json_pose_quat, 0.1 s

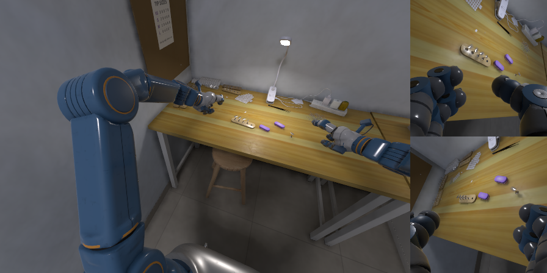R 642 -226 188, 71 59 -39, 17 -68 -72, 84, tips 0 -54 116, 15 53 117, -15 53 117. L 663 216 191, 71 -41 -58, 10 -75 65, 29, tips 0 26 115, 15 -26 117, -15 -26 117. Camera 57 29 619, 66 25 -71, 36 -93 0
{"right": {"position": [0.642, -0.226, 0.188], "rotation": [0.394, -0.828, 0.083, -0.390], "gripper": 0.084, "thumb": [0.000, -0.054, 0.116], "index": [0.015, 0.053, 0.117], "middle": [-0.015, 0.053, 0.117]}, "left": {"position": [0.663, 0.216, 0.191], "rotation": [0.303, 0.871, 0.176, 0.345], "gripper": 0.029, "thumb": [0.000, 0.026, 0.115], "index": [0.015, -0.026, 0.117], "middle": [-0.015, -0.026, 0.117]}}

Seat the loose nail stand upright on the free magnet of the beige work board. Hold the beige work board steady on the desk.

{"right": {"position": [0.665, -0.221, 0.176], "rotation": [0.433, -0.806, 0.156, -0.371], "gripper": 0.085, "thumb": [0.000, -0.055, 0.116]}, "left": {"position": [0.682, 0.202, 0.178], "rotation": [0.314, 0.843, 0.276, 0.339], "gripper": 0.027, "thumb": [0.000, 0.024, 0.114], "index": [0.015, -0.024, 0.117], "middle": [-0.015, -0.024, 0.117]}}
